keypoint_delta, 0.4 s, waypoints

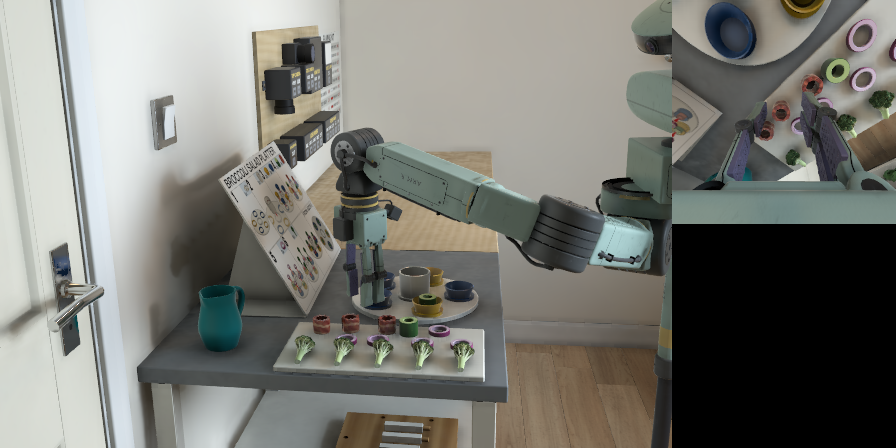R 31 464 1262, 1 100 1, 59 0 -81, 44. Base. Camera 545, -1 26 96, 100 3 0

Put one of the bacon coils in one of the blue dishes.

R483515492504501502488500493 B499500500
